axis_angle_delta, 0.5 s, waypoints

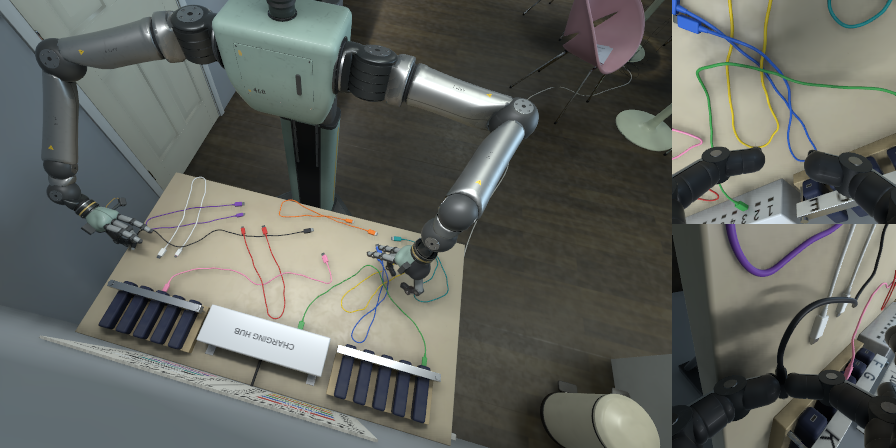R 537 -389 27, 22 76 -61, -22 65 73, 2, tips 0 -12 128, 23 78 145, 0 8 130, -23 78 145. L 464 439 138, 20 -15 -97, 63 78 1, 25, tips 0 23 129, 23 -103 129, 0 -20 131, -23 -103 129. Base. Camera 768 305 966, -46 -8 -89, -26 96 5

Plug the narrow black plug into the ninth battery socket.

right position: 0.0 0.0 0.0; gripper: 0.4; thumb: 0.0 -0.1 0.0; index: 0.0 0.0 0.0; middle: 0.0 0.1 0.0; ring: 0.0 0.0 0.0
left position: 0.0 0.0 0.0; gripper: 2.5; thumb: 0.0 0.0 0.0; index: 0.0 0.0 0.0; middle: 0.0 0.0 0.0; ring: 0.0 0.0 0.0
base: 0.0 0.0 0.0
